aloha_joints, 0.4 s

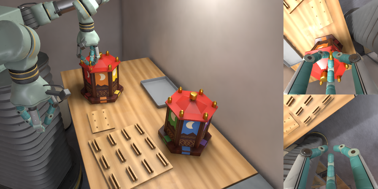R joints 117 50 -101 98 -113 122 -61, 480 -297 280, 0 0 -100, -40 -92 0, 17, tips 0 -17 146, 14 8 147, -14 9 146. L joints 110 39 -93 121 -107 110 -91, 400 149 231, 0 0 -100, -74 -68 0, 10, tips 0 14 145, 11 -6 145, -11 -6 145. Torso joints 352. Base. Camera 849 -642 713, -20 78 -60, 96 28 4
[1.918, 0.672, -1.623, 2.106, -1.873, 1.914, -1.589, 0.07, 0.000, 0.014, 0.145, 0.011, -0.006, 0.145, -0.011, -0.006, 0.145, 2.050, 0.879, -1.755, 1.714, -1.978, 2.124, -1.065, 0.12, 0.000, -0.017, 0.146, 0.014, 0.008, 0.147, -0.014, 0.009, 0.146, 0.352, 0.000, 0.000, 0.000]

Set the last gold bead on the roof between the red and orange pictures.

[1.905, 0.674, -1.629, 2.111, -1.884, 1.903, -1.582, 0.09, 0.000, -0.008, 0.132, -0.015, 0.011, 0.124, 0.015, 0.009, 0.124, 2.050, 0.879, -1.755, 1.714, -1.978, 2.124, -1.065, 0.12, 0.000, -0.017, 0.146, 0.014, 0.008, 0.147, -0.014, 0.009, 0.146, 0.352, 0.000, 0.000, 0.000]
